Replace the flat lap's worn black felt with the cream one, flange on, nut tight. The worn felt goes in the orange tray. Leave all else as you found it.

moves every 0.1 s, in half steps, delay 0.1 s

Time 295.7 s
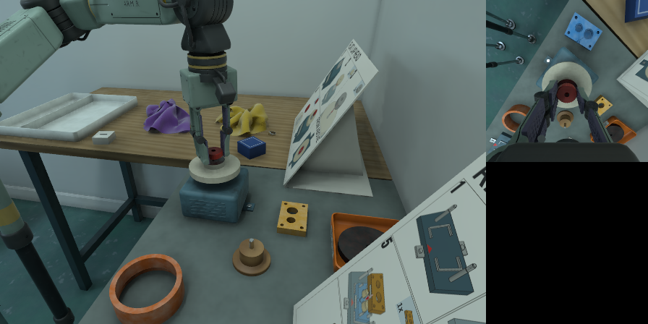C530 R483561373500600500596500528032e404509417

R500500500500612500500
R502500501500612500500e511536508
R502500501500610500500e508526506
R502500501500612500500e502504501
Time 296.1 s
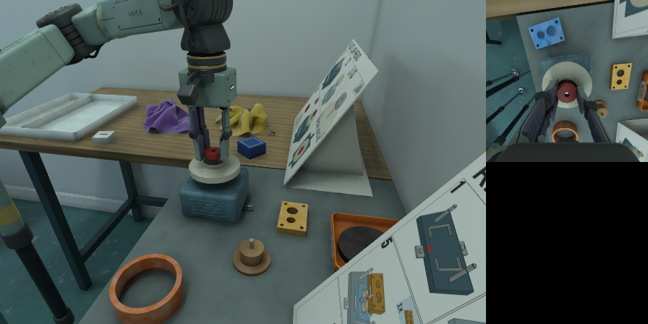C530 R483561373500600500586500448032e407517419

R502500501500610500500e502506501
R502500501500612500500e500492497
R502500501500614500500e497498500
R502500501500612500500e501496498
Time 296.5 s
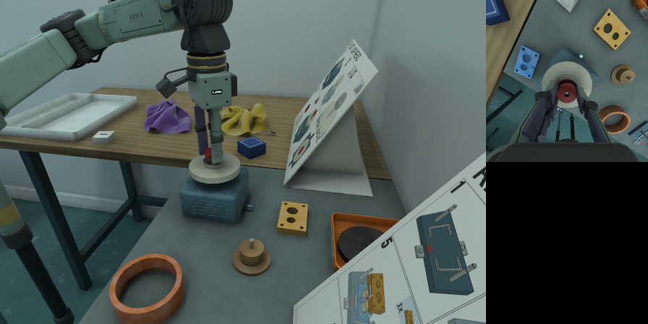C530 R483562373500600500521500402032e406516419

R503500500500614500500e500498500
R503500500500614500500e502504501
R503500500500612500500e498494499
R503500500498612499500e500502500
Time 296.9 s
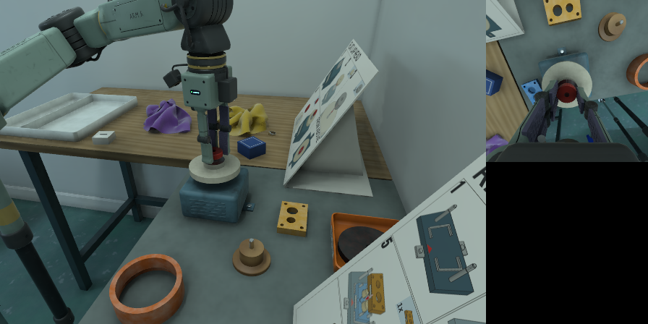C530 R483562373500600500442500419032e407516419

R503500500498612499500e500502500
R503500500500612500500e499500502
R503500500500612500500e502504501
R501500498500612500500e497496500
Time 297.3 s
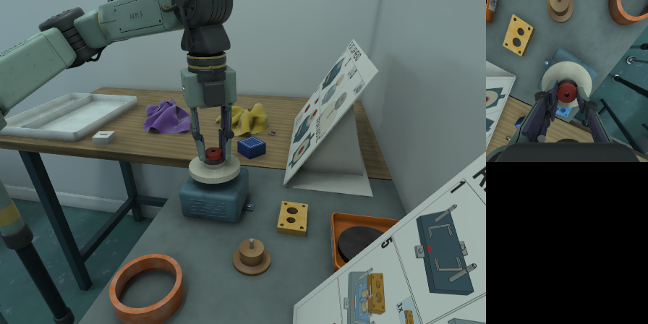C530 R483562373500600500401500489032e407517419

R501500498500610500500e503502500
R501500498500612500500e498492499
R501500498500612500500e500498500
R501500498500612500500e501496498
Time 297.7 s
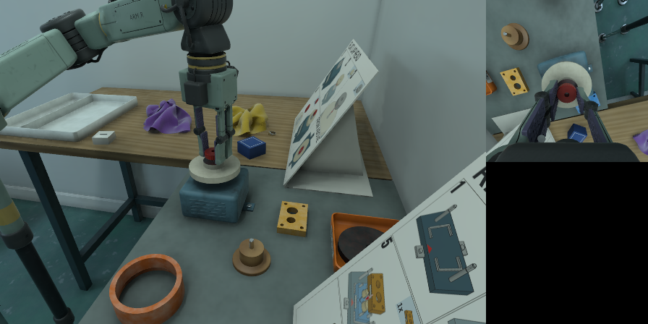C530 R483562373500600500424500565032e406516419

R501500498500614500500e501498498
R501500498500612500500e503512502
R501500498500602500510
R500500500500564500508
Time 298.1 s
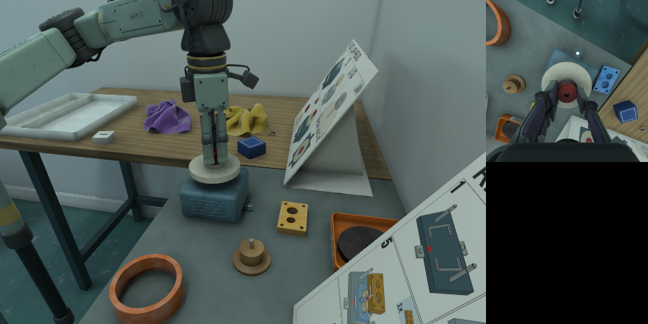C530 R483562373500600500496500600032e407520419

R500500500500524500500e503504500
hold
hold
hold
